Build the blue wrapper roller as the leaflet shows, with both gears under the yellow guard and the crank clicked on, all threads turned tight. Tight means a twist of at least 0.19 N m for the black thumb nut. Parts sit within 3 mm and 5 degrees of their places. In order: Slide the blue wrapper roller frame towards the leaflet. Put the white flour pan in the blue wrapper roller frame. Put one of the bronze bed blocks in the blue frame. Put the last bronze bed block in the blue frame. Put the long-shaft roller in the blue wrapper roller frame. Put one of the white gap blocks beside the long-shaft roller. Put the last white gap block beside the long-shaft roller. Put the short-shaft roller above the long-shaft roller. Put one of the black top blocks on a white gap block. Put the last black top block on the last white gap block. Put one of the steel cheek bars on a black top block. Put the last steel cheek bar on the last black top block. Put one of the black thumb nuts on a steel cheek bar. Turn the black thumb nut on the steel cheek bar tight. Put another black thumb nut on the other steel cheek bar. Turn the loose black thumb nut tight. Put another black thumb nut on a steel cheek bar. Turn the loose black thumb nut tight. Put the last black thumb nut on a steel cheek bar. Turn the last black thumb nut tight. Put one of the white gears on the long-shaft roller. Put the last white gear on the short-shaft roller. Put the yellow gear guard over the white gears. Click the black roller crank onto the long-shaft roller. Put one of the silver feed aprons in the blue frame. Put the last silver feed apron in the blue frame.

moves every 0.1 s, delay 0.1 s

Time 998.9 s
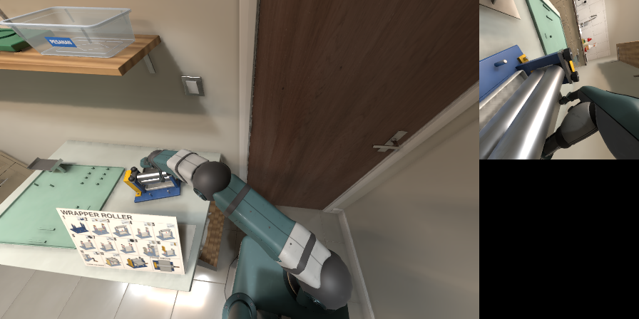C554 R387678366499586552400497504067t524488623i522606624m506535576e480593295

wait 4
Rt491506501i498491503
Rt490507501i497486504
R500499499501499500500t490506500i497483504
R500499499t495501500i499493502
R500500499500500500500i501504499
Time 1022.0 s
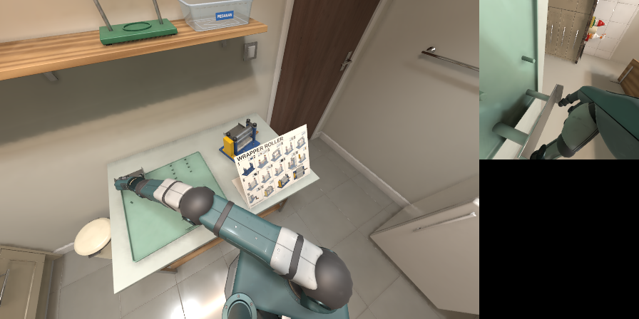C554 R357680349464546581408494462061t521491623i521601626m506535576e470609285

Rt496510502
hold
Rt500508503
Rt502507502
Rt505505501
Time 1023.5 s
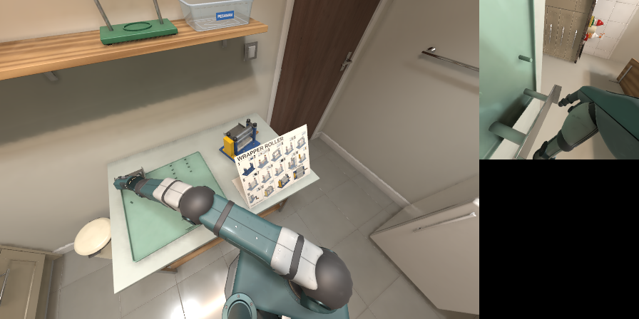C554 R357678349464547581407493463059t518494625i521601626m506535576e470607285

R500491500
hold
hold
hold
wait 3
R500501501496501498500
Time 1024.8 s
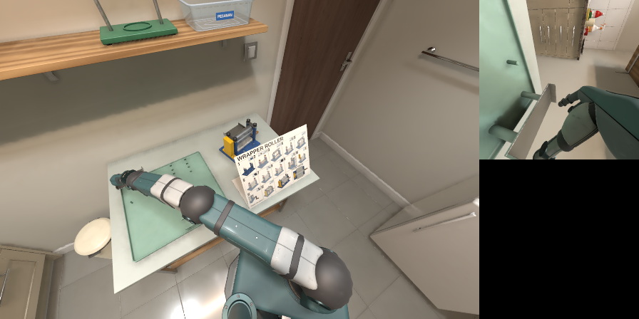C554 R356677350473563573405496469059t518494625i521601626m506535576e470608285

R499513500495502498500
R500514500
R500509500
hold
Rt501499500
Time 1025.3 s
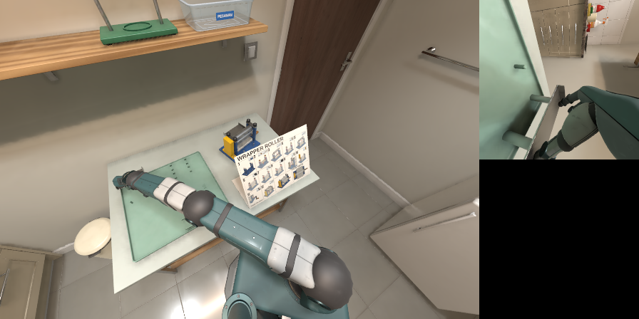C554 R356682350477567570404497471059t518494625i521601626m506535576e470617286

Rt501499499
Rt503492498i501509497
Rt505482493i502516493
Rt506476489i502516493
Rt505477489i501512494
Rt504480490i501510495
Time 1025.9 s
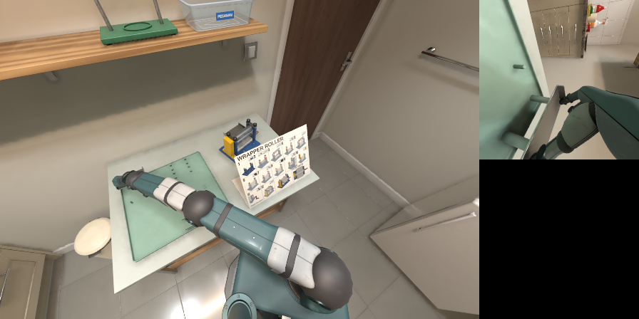C554 R356682350477567570404497471067t522488623i522607624m506535576e470617286

Rt501478489i501510496
Rt498477487i501510496
Rt495477486i501510495
Rt493478486
hold
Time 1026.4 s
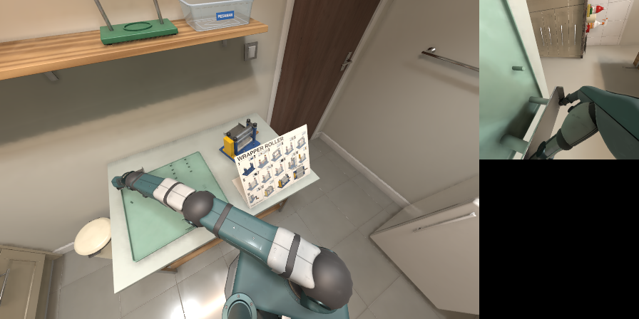C554 R355682349476567570404497471068t522485622i521604625m506535576e470617286

hold
hold
hold
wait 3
R502499501
R502497501
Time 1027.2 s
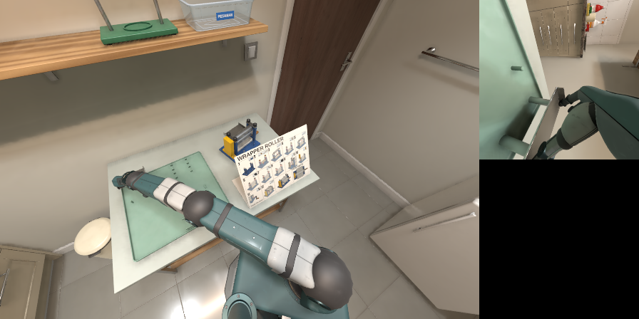C554 R356682350476567570404496472070t520483621i521602625m506535576e470617286

R502495501
R501493501
R500492501
R501491500
R502491499
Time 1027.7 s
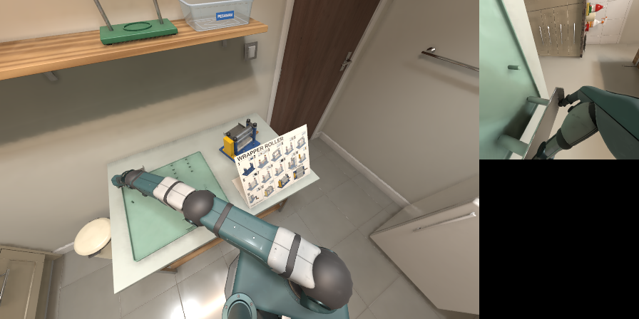C554 R356681350477568570404496472070t521482620i522601626m506535576e470616286

R501490499
R501490501
R500488501
R501487499
R501487498
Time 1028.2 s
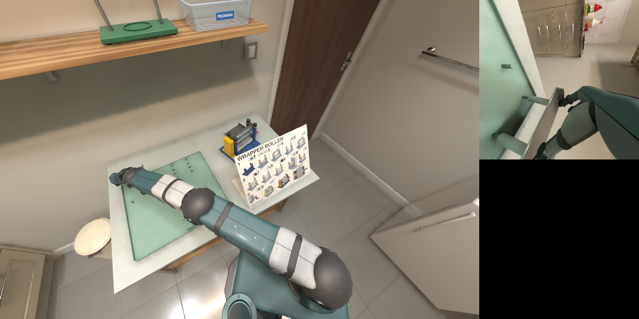C554 R356676350477567570404497472072t519480619i522600626m506535576e470613286

R500490499i500512495
R500495500i500509495
R500498500
hold
hold
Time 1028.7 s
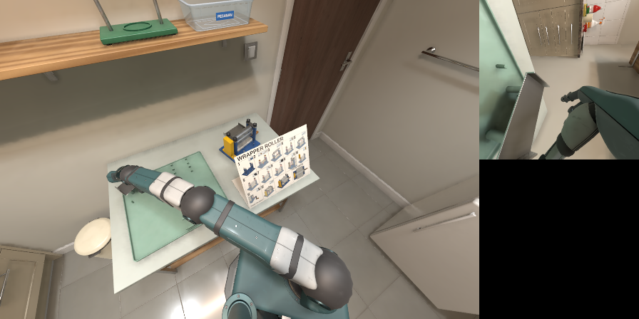C554 R356672350477567570404497471095t516464609i522615620m506535576e470610286

R500500500t502501502i500498501
Rt503510509i499488505
Rt502519513
Rt500524512i499491503
Rt500519507
hold
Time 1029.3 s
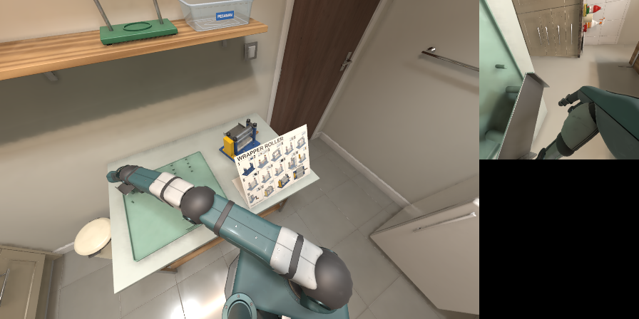C554 R356672350477567570404497471068t518485622i521601626m506535576e470610286

Ri500503499
hold
hold
R505487497
R511475494
R518463491
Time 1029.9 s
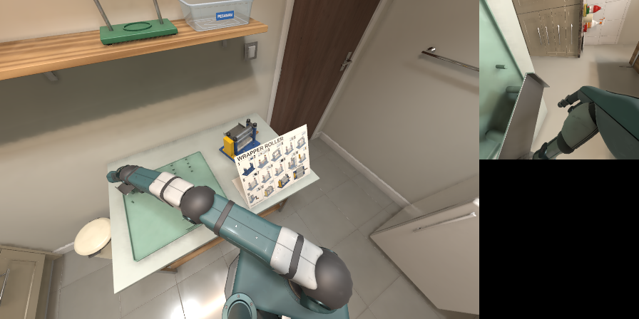C554 R356671349477568570404497471058t518493624i521599626m506535576e471607285

R522462488
R521465489
R518472491
R510484495
R504494499
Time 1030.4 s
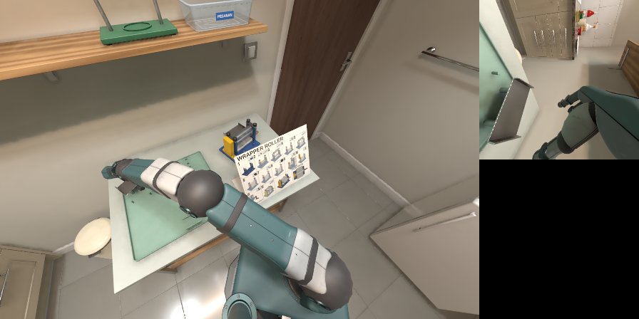C554 R366654344476567570404497471058t518493624i521599626m506535576e478582282

hold
hold
hold
B500500495
B500500485
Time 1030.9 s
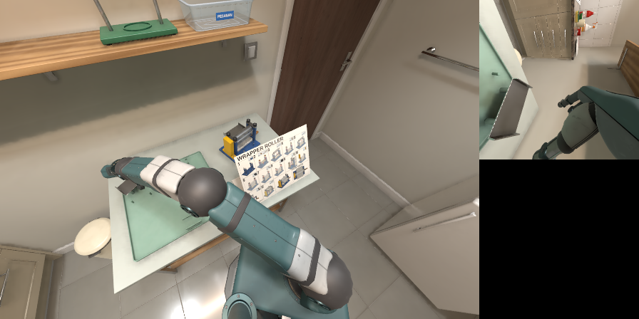C554 R367652344477567570404497471058t518493624i521599626m506535576e478580281

B500500473
R501500501 B500500462
R501500501 B500500453
R501500501 B500500444
B500500436
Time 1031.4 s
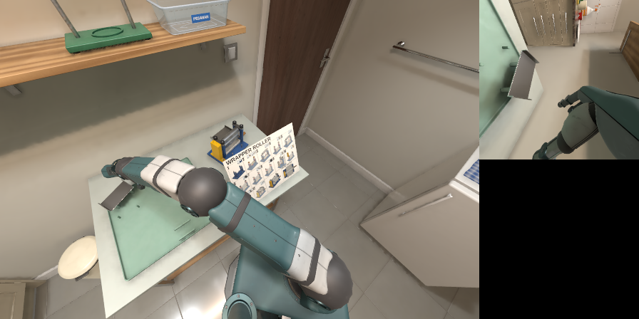C554 R367652344477567570404497471058t518493624i521599626m506535576e478581280

R501500501 B500500429
B500500424
B500500420
R501499500 B500500418
B500500417
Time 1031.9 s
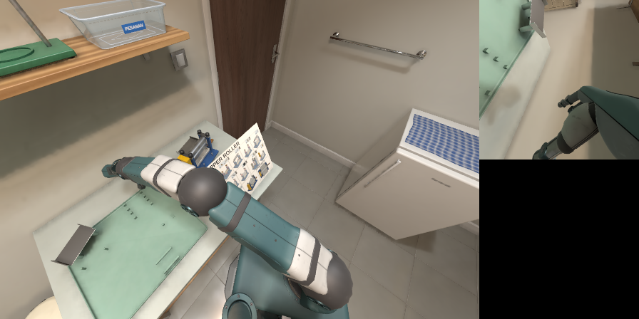C554 R367653345477567570404497471058t518493624i521599626m506535576e477581280

B500500417
B500500419
B500500423
B500500429
B500500436
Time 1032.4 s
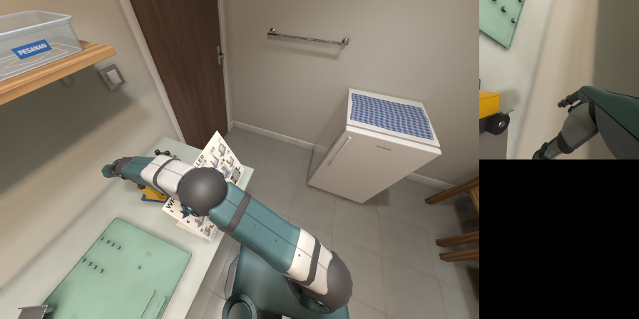C554 R367652344477567570404497471058t518493624i521599626m506535576e477580280

R500500500 B500500444
B500500452
R500500499 B500500462
B500500473
R500499499 B500500484
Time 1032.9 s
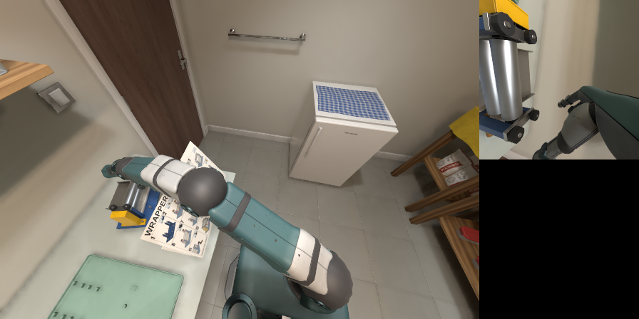C554 R367653344477567570404497471058t518493624i521599626m506535576e478581281

R499499499
B496500499
B490500501
B483500500
B478500501
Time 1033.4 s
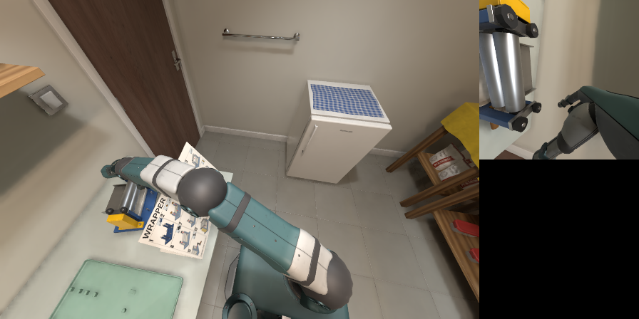C554 R367652344477568570404497471058t518493624i521599626m506535576e479581282

B472500500
B466500501
B460500500
B454500501
B449500500
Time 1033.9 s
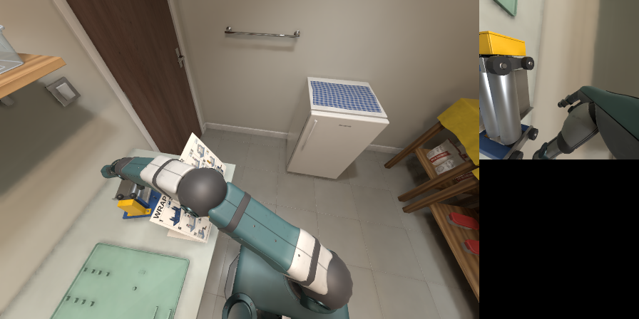C554 R367652344477567570404497471058t518493624i521599626m506535576e479581284

B445500500
B441500500
B437500501
B433500501
B430500501
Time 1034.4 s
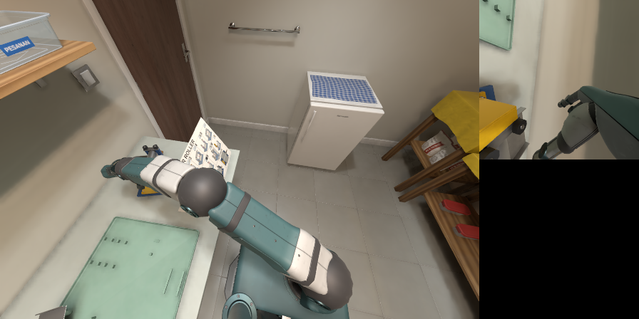C554 R367652344477567570404497471058t518493624i521599626m506535576e479581285

B427500501
B426500501
B424500501
B424500500
B423500500
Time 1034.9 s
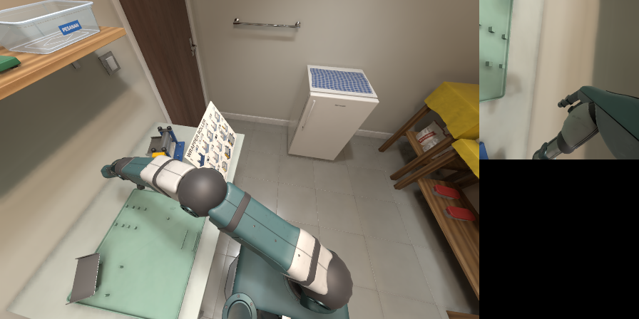C554 R367652344477567570404497471058t518493624i521599626m506535576e479581285

B423500501
B424500501
B425500501
B427500500
B429500501
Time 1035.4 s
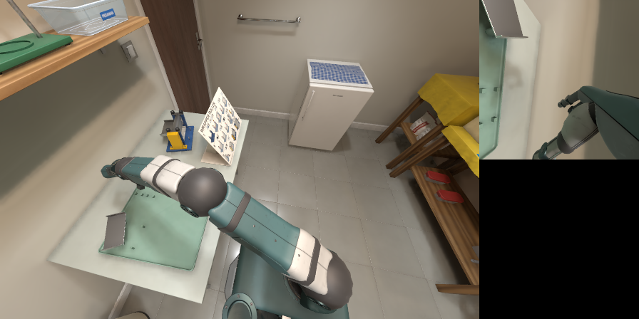C554 R367652344477567570404497471058t518493624i521599626m506535576e479581285

B432500501
B434500501
B438500500
B442500500
B447500500
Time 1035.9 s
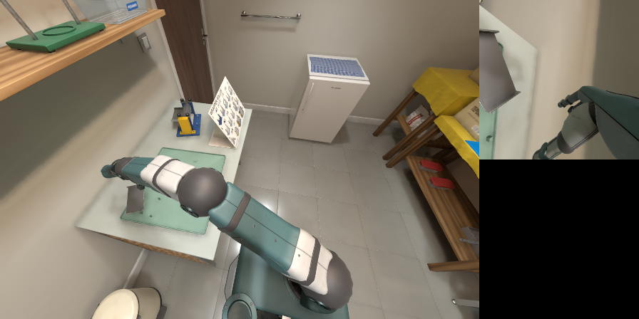C554 R367652344477567570404497471058t518493624i521599626m506535576e479581285

B452500501
B458500501
B463500500
B468500500
B474500500
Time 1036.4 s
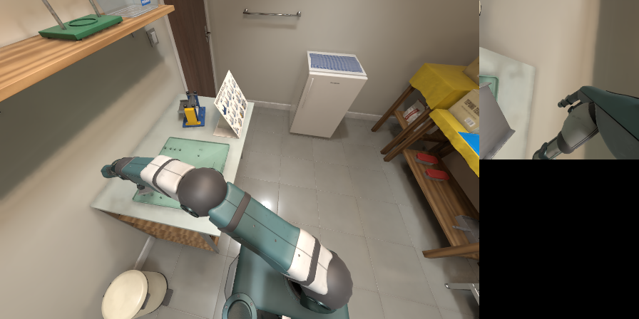C554 R367652344477567570404497471058t518493624i521599626m506535576e479581283

B481500500
B487500500
hold
hold
hold
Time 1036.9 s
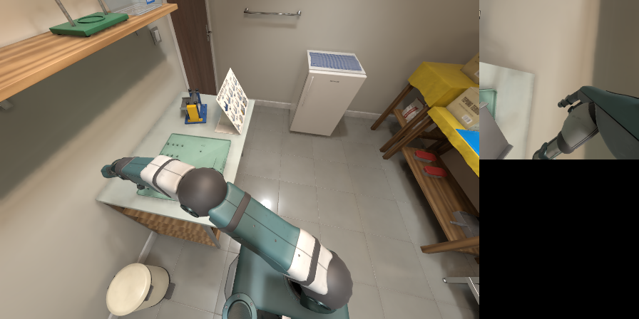C554 R367652344477567570404497471058t518493624i521599626m506535576e479581282

hold
hold
hold
hold
R502501501496503502500
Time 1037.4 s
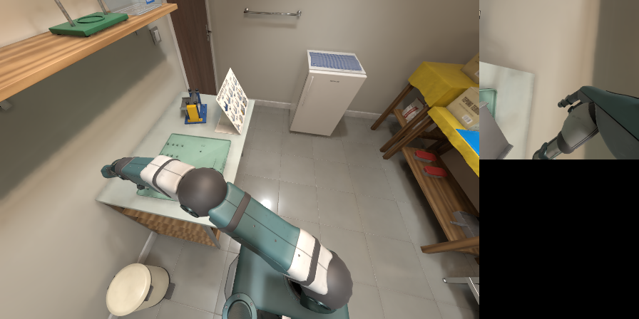C554 R367652344477567570404497471058t518493624i521599626m506535576e478581281

R503503502491507504500
R504505504488510506500
R505506505486511507500
R505506505486511507500
R505506505486511507500
